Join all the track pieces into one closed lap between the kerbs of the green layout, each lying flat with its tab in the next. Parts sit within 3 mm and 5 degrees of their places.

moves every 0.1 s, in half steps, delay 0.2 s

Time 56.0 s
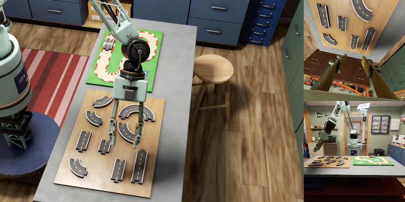C547 R491768448492584446600505492066e423611530

R543550503505502491500
R523540501502500492500
R511528499
R501518498
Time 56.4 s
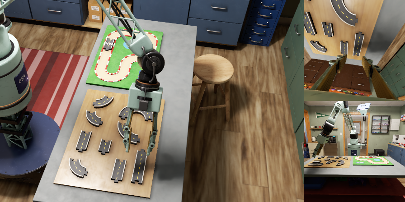C547 R503779449492587451599502487066e434622527

R498508499
R500502500
R500500500501500498500
R500502500
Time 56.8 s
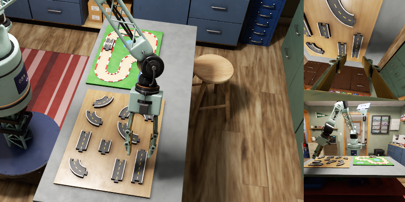C547 R504783449493587451599501488066e435624526

hold
hold
hold
R501506498
R501514496
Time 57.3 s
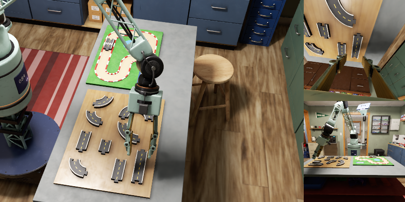C547 R504783449494587451599500487066e435624526

R502528494
R504538493499500502500
R505544491
R505544491
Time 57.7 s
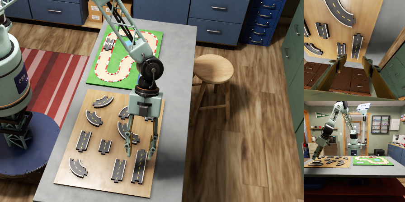C547 R504786449494587451599500487066e436626525

R502530494499500497500
R501520498
R498510499
hold
